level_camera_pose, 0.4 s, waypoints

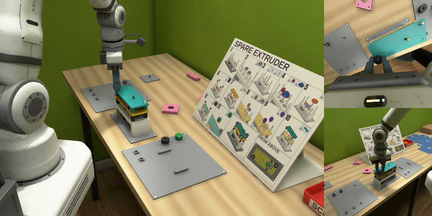R -150 443 974, 1 100 0, 12 0 -99, 24. Base. Camera 568, 0 48 88, 100 0 0
R462611494501600500512500401024 B500500500

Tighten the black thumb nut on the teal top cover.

R462611494500600501428501431019
